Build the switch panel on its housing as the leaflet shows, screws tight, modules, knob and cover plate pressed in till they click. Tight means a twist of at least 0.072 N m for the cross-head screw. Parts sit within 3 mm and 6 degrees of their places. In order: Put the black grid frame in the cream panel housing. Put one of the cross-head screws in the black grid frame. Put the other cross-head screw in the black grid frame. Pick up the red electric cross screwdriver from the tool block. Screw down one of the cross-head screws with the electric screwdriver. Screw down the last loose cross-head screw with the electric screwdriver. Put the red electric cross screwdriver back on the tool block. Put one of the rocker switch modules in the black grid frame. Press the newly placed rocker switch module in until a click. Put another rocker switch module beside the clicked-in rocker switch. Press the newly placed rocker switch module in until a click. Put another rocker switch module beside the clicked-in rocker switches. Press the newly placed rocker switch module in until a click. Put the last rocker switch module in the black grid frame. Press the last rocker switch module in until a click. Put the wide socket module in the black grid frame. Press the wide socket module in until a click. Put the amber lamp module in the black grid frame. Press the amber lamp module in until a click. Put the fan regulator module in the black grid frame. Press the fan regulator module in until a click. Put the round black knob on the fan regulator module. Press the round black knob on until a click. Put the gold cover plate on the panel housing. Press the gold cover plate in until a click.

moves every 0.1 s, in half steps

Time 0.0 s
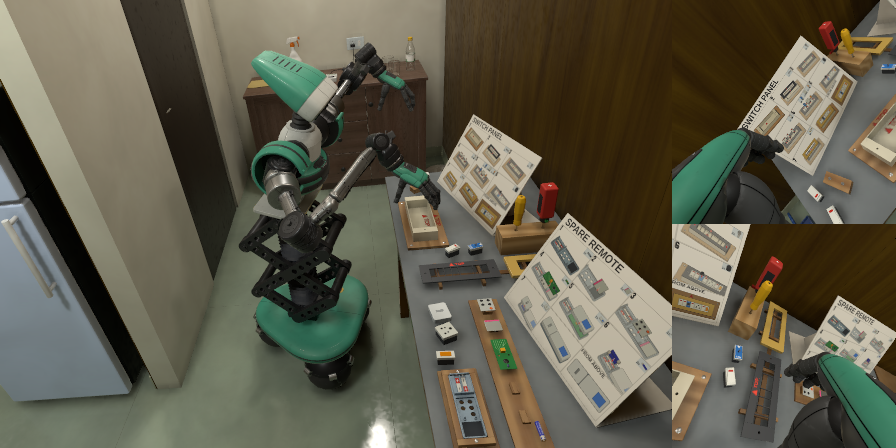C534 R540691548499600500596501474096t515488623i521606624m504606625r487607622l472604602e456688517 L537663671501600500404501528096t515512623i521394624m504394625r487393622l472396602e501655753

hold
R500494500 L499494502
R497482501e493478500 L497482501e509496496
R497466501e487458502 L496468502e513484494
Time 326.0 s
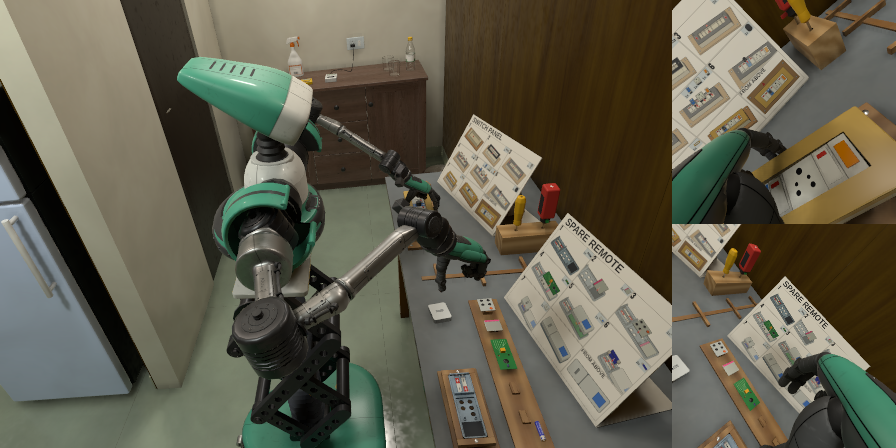C534 R548672438500600500591500542066t516506625i523587626m506587626r490540566l479539560e462635372 L553733601500600499400500496096t515511623i524400625m507400626r490457556l478459551e459643628

Li500494499m500493500r500502506l501502505
Lt500501500r500501503l501501504
Lt500499501r500503504
Lr500502504l500500502
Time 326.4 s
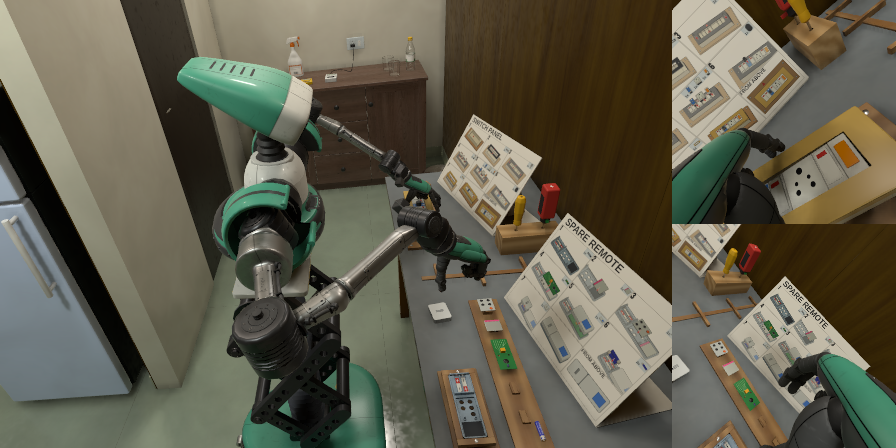C534 R548672438500600500591500542066t516506625i523587626m506587626r490540566l479539560e462635372 L553733601500600499400500496096t515513623i524394624m507393626r490459561l478460555e459643628

hold
Ll500500502
L500498500r500499501
L497484501498504499500r500499501l501500502
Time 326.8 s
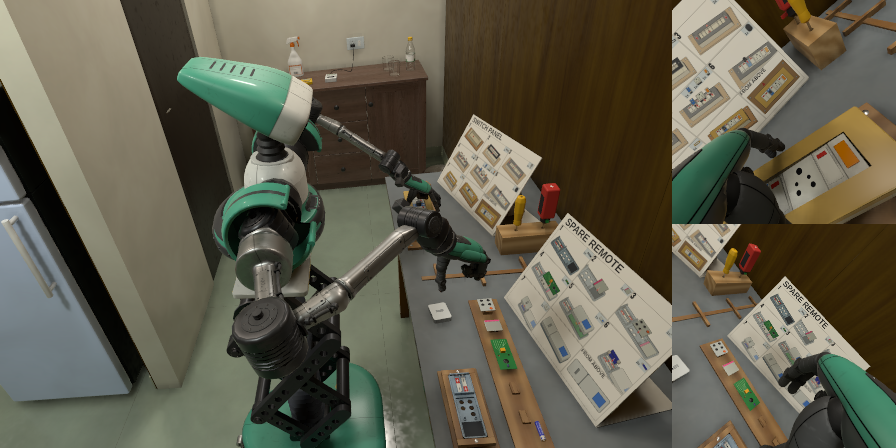C534 R548672438500600500591500542066t516506625i523587626m506587626r490540566l479539560e462635372 L553733601500600498400500497096t515512623i524394624m507393626r490460565l478460558e459643628

L497472501498506499500t500496501i500506501m500503499
L497472501t500490501i500511501m500509499
L498484499t500486501i500514501m500512500
L500492500i500512500m500513501
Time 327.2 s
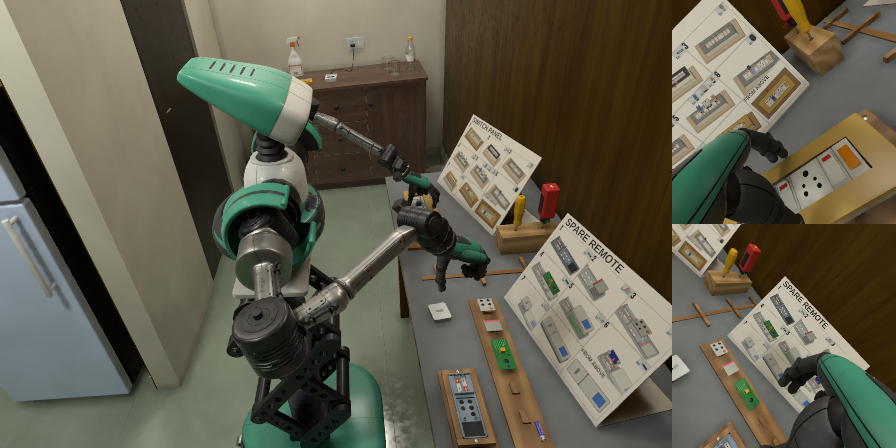C534 R548672438500600500591500542066t516506625i523587626m506587626r490540566l479539560e462635372 L552728601501600498400501499080t515501624i524408626m507404625r490460566l479461559e456641629

L500496500i500512500m500513501
Li500504500m500512500
L500500500t500497498i500505500m500505499
Lt500492500m500503500
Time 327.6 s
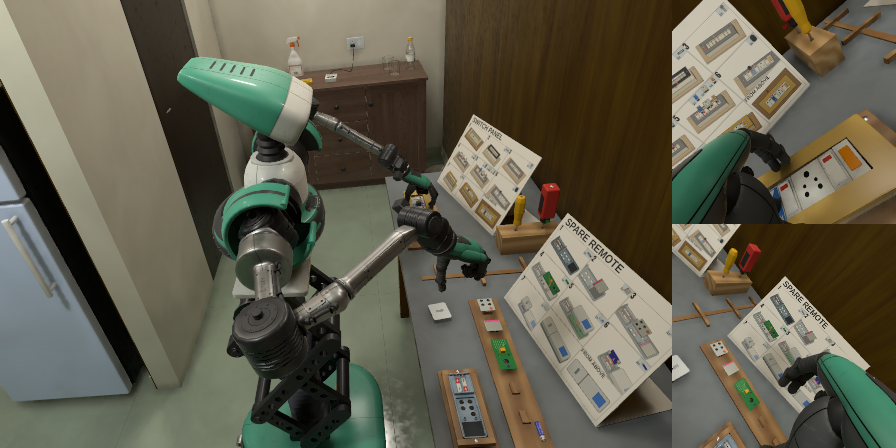C534 R548672438500600500591500542066t516506625i523587626m506587626r490540566l479539560e462635372 L552728601500600498400500499063t515495624i524417626m507417625r490460566l479461559e456641629

L500502500t500492500i500506499m500505499r500500499
Lt500499500i500501500m500502500r500500501
Lt500498500i500501500m500501500r500500501
Lt500499500i500498501m500498501
L500502500i500499500m500499500
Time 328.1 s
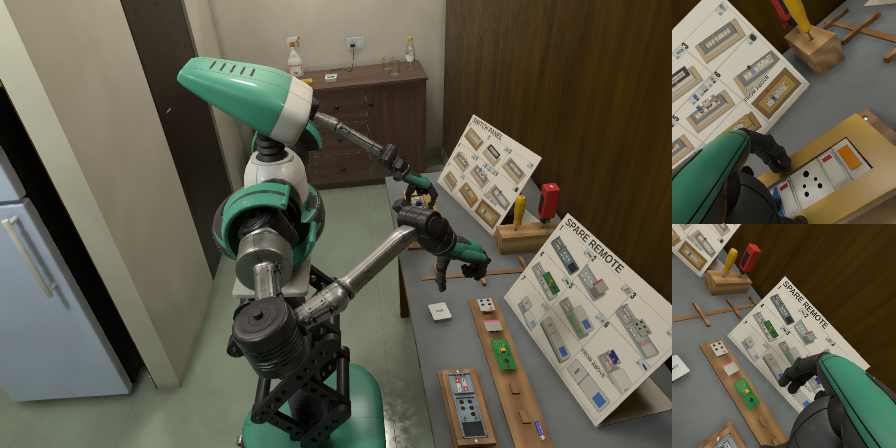C534 R548672438500600500591500542066t516506625i523587626m506587626r490540566l479539560e462635372 L552728601500600498400500499055t515489625i524419626m507419625r490460567l479461559e456641629

hold
L500502500
L500502500
L498504499
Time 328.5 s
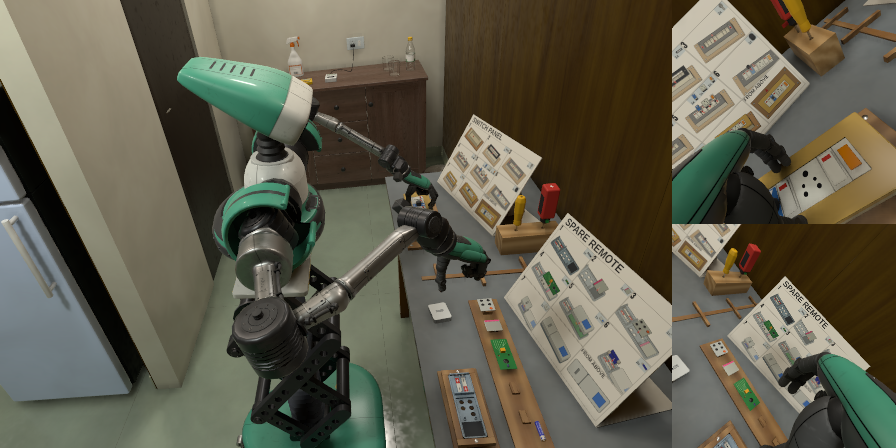C534 R548672438500600500591500542066t516506625i523587626m506587626r490540566l479539560e462635372 L552729601500600498400500499055t515489624i524418625m507418625r490460567l479461559e456641629

L498504499
L500506500
L500506500
L500506500
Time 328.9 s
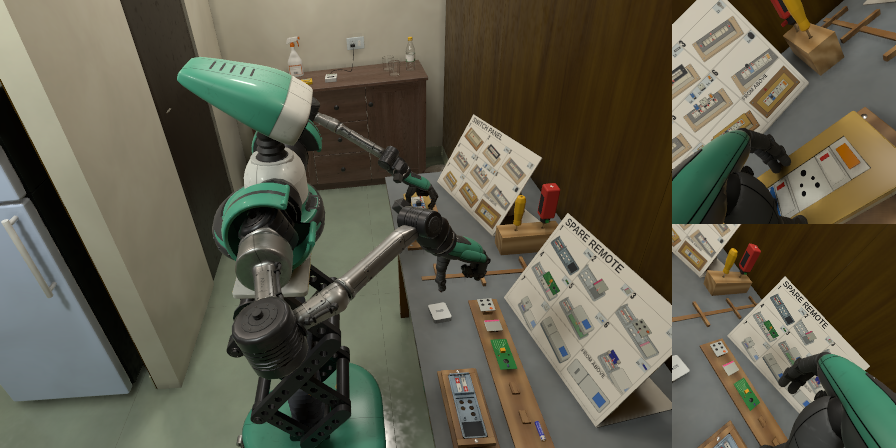C534 R548672438500600500591500542066t516506625i523587626m506587626r490540566l479539560e462635372 L552730601501600498400501499055t515489624i524418625m506419625r490460567l479461559e457641629

hold
hold
L499514502m500499501
L499522502
L497528501
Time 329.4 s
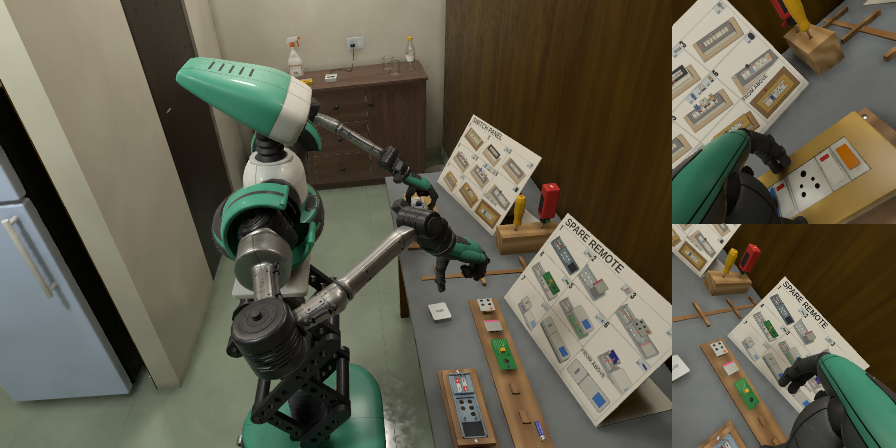C534 R548672437500600500591500542066t516506625i523587626m506587626r490540566l479539560e462635372 L553730601501600498400501499055t515490624i524419625m506420625r490460567l479461559e457641629

L497534501t501498500m500498501
hold
L496530502t501497500i500498500m500497501
L496518502m500496502
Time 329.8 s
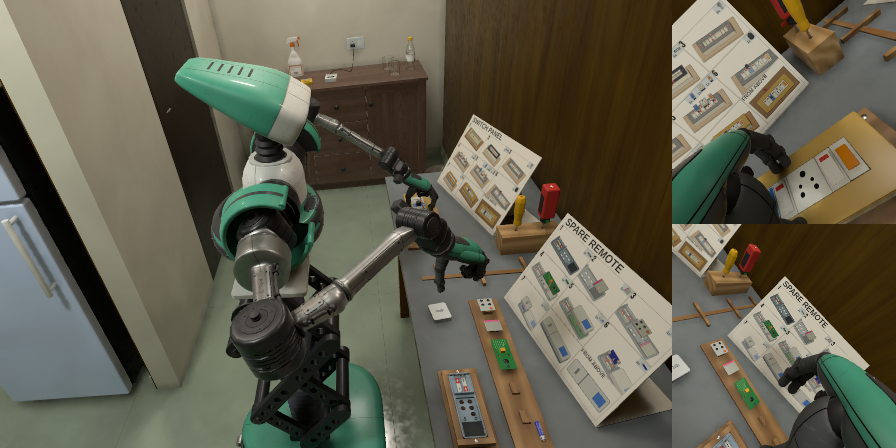C534 R547672437500600500591500542066t516506625i523587626m506587626r490540566l479539560e462635372 L553730601501600498400501499056t514490624i523419625m506419625r490460567l479461559e458642628

L496508502t501496501i501498501
L498504503t502497501
L499504502499500502500
L499506502m500496501
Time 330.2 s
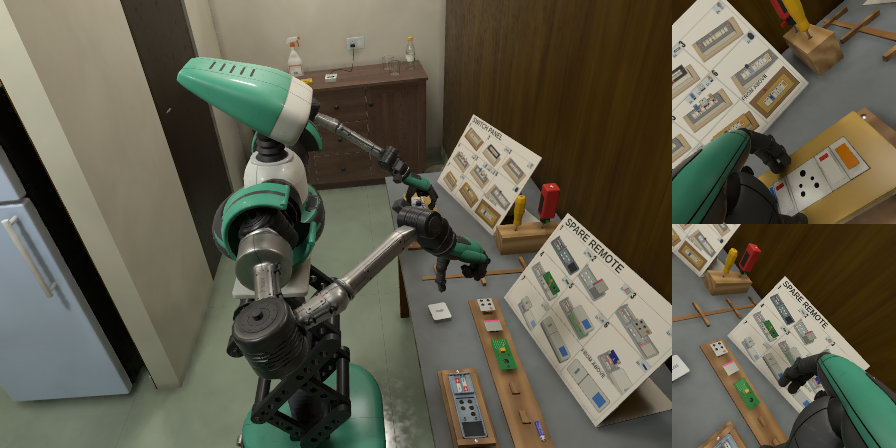C534 R548672437500600500591500542066t516506625i523587626m506587626r490540566l479539560e462635372 L552730601501600498400501499054t516487625i524417626m506419625r490460567l479461559e457641629

Li500501500
Lt499504500i499498500m501493501
L499500502t499510499i499493499m501487500
L499492502t499512499m501486500
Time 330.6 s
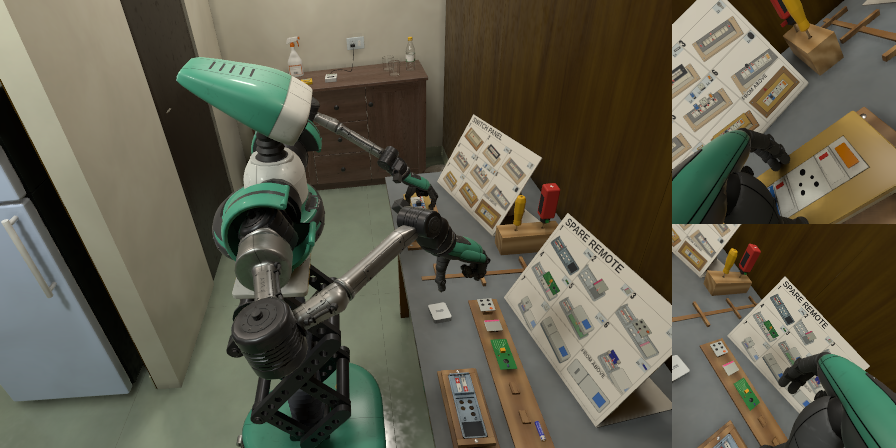C534 R548672437500600500591500542066t516506625i523587626m506587626r490540566l479539560e462635372 L552730601501600498400501499066t515493624i523413625m507411626r490460567l479461559e457641629

L502482501t500507500m500487500
L502470501t500501500m500499500
L500460500m499505500
L498454499
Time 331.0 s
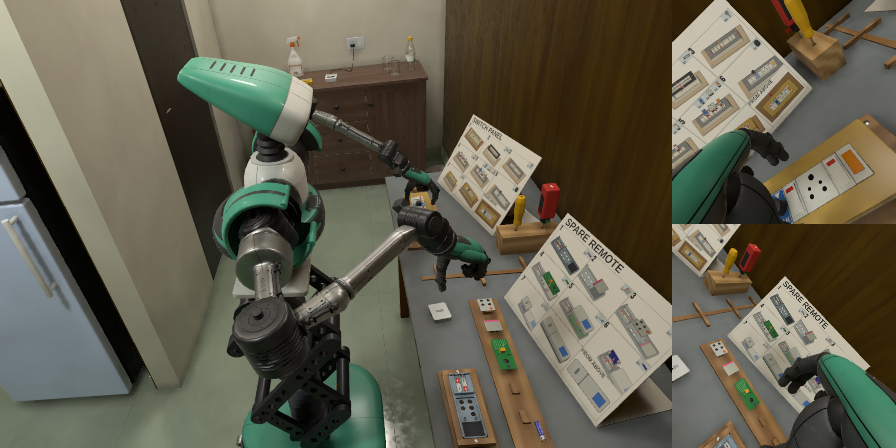C534 R548672438500600500591500542066t516506625i523587626m506587626r490540566l479539560e462635372 L552723602500600498400500499072t515496624i523410625m506408626r490460567l479461559e455639629

L493446503m500504500
L485436509e461482502
L461430521e436474498
L439428530
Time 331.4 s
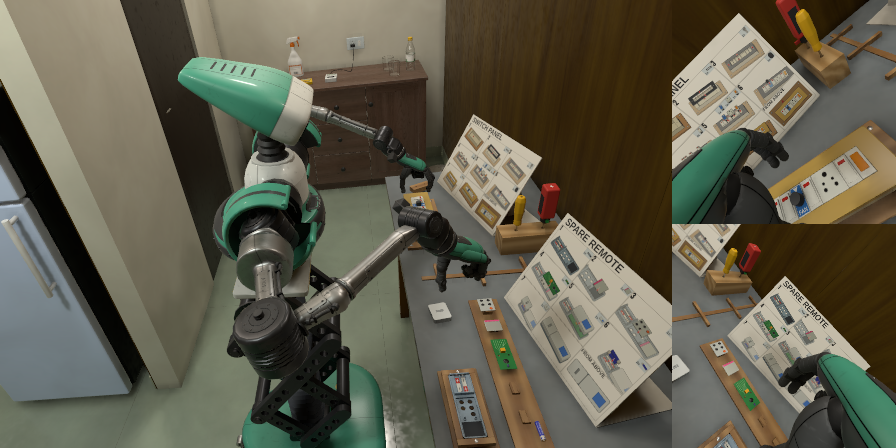C534 R548672438500600500591500542066t516506625i523587626m506587626r490540566l479539560e462635372 L547710604501600498400501499070t515496624i523410625m507411626r490460567l479461559e447635629

L428428536
L431434535
L445446527
L462462519
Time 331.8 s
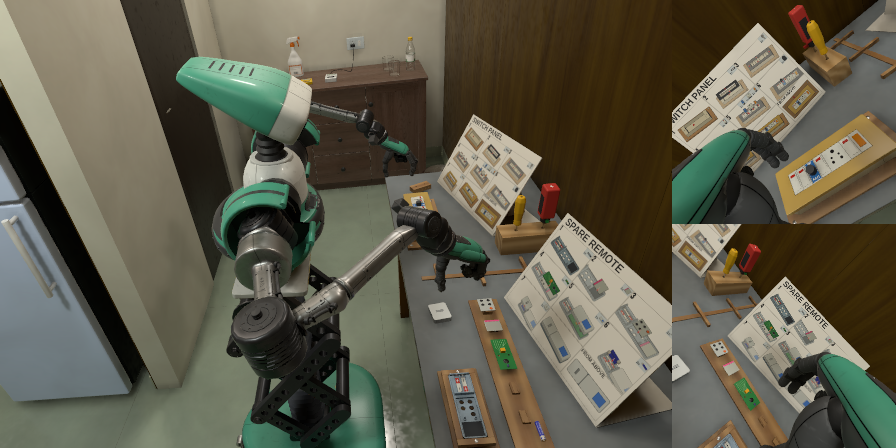C534 R548672437500600500591500542066t516506625i523587626m506587626r490540566l479539560e462635372 L534698611501600498400501499070t515496624i523410625m507411626r490460567l479461559e429628625

L479480511
hold
hold
hold
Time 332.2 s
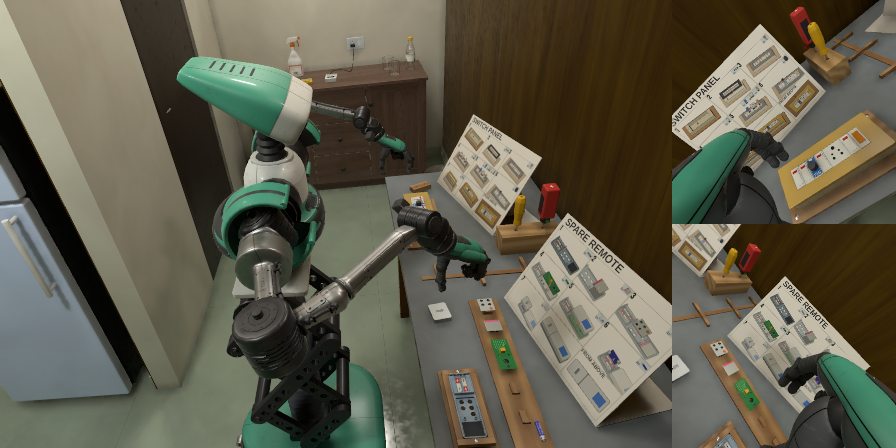C534 R548672438500600500591500542066t516506625i523587626m506587626r490540566l479539560e462635372 L532696612500600498400500499070t515496624i523410625m507411626r490460567l479461559e426626623

hold
hold
hold
hold
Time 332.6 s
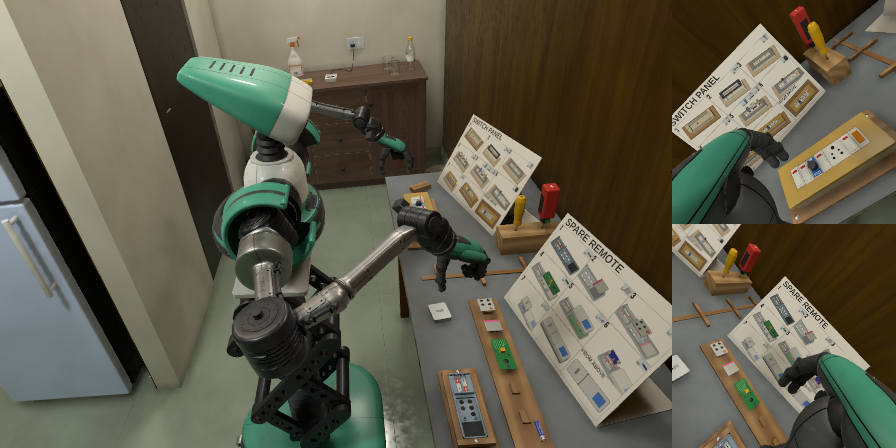C534 R548672438500600500591500542066t516506625i523587626m506587626r490540566l479539560e462635372 L532696612500600498400500499070t515496624i523410625m507411626r490460567l479461559e426626623

hold
hold
hold
hold
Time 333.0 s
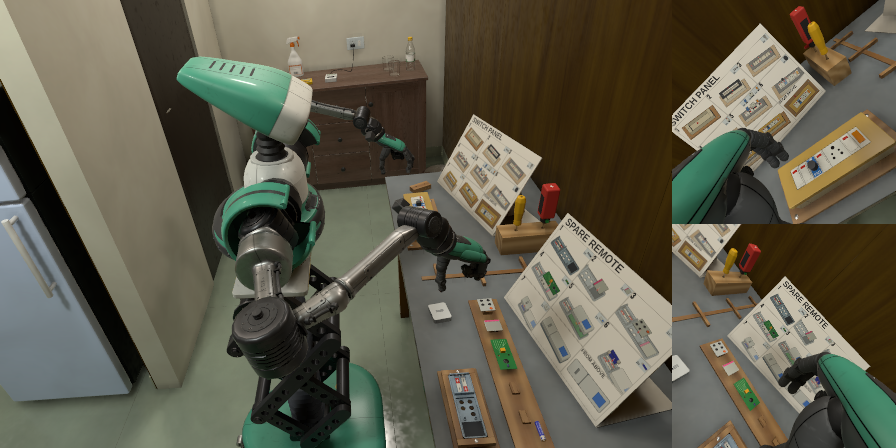C534 R548672438500600500591500542066t516506625i523587626m506587626r490540566l479539560e462635372 L532696612500600498400500499070t515496624i523410625m507411626r490460567l479461559e426626623

done
